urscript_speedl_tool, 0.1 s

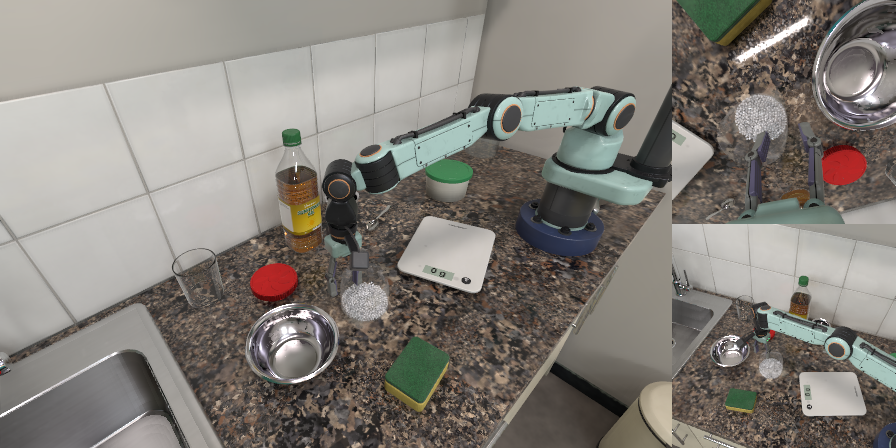R -3 439 443, 0 100 0, -86 0 -50, 39. Camera 1432, -2 58 82, 100 4 0

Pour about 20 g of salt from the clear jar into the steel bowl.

speedl(in_tool([0.000, 0.000, 0.000, 0.00, 0.00, 0.00]), a=5)
rq_move(148)
